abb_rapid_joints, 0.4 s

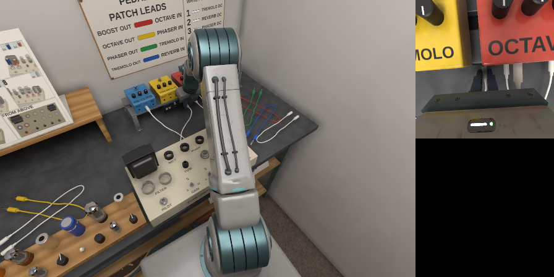R joints 20 43 3 88 10 31 -30, 679 -174 45, 33 3 -94, 7 -100 0, 11. Torso joints 518. Base. Head -30 50. Camera -11 112 666, 56 -32 -76, -50 -87 0
MoveAbsJ [20.5,43.4,3.4,88.2,10.1,31.0,-30.0], vmax, fine, tool0;
g_MoveTo 10.5;
Set_torso [518.0];
Set_base [0.0,0.0,0.0];
Set_head [-29.9,49.6];

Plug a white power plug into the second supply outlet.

MoveAbsJ [19.8,45.0,3.1,85.4,9.9,31.8,-29.4], vmax, fine, tool0;
g_MoveTo 0.0;
Set_base [-0.1,0.0,0.0];
